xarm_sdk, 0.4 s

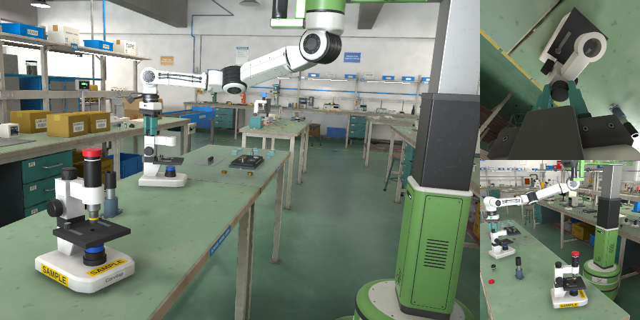R 1001 -76 222, 0 0 -100, -89 46 0, 31. Base. Camera 238 1371 422, 25 -95 -19, -97 -26 5
arm.set_servo_cartesian([1001.3, -76.3, 221.9, 180.0, -0.1, -117.1])
arm.set_gripper_position(282)
base.move(0.0, 0.0, 0.0)

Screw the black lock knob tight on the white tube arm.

arm.set_servo_cartesian([1001.7, -75.3, 221.5, 180.4, 0.2, -126.5])
arm.set_gripper_position(417)
base.move(-0.1, 0.0, 0.0)
